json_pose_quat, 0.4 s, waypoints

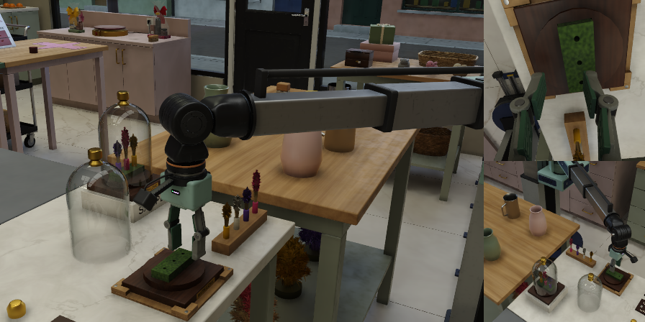R 808 -556 39, 0 0 -100, -12 -99 0, 41. Base. Camera 1461 -123 490, -84 -42 -35, -46 89 3
{"arm": {"position": [0.808, -0.556, 0.039], "rotation": [0.002, 0.998, -0.059, -0.002], "gripper": 0.041}, "base": [0.000, 0.000, 0.000]}

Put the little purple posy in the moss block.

{"arm": {"position": [0.773, -0.518, 0.043], "rotation": [0.020, 0.975, -0.215, 0.050], "gripper": 0.038}, "base": [-0.001, 0.000, 0.000]}
